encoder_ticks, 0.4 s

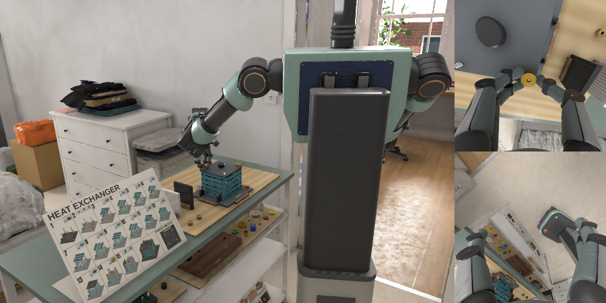R joints 36 -9 77 -9 -113 148, 583 -168 226, -1 0 -100, -83 -56 1, 126, tips 0 -80 143, 12 78 144, -12 79 144. L joints 11 43 83 42 -96 -23, 462 506 157, 0 0 -100, -95 31 0, 16, tips 0 16 145, 12 -17 146, -12 -17 146. Torso joints 917. Base. Camera -1007 158 759, 93 15 -33, 15 -99 -3
2455,1940,2922,1951,762,3735,126,0,-80,143,12,78,144,-12,79,144,2175,2539,2990,2530,961,1785,16,0,16,145,12,-17,146,-12,-17,146,917,0,0,2048

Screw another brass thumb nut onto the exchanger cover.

2455,1941,2923,1951,762,3735,126,0,-79,143,12,79,144,-12,79,144,2177,2538,2987,2529,963,1194,1,0,11,143,12,-13,145,-12,-13,145,917,0,0,2048
